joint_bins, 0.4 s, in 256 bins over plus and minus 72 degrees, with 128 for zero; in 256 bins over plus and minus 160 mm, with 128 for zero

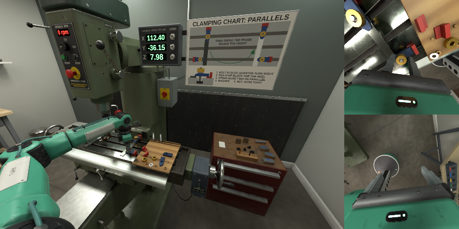R joints 162 71 -124 110 -57 115 -140, 393 -423 380, 0 0 -100, 0 -100 0, 110. L joints 52 79 -51 89 83 -91 158, 521 615 38, 0 0 -100, -48 -87 0, 37. Torso joints 677. Base. Head 32 24. Camera 132 50 553, 77 48 -41, 53 -85 0

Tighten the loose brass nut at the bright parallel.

128 128 128 128 128 128 128 255 128 128 128 128 128 128 128 10 128 128 128 128 128 128
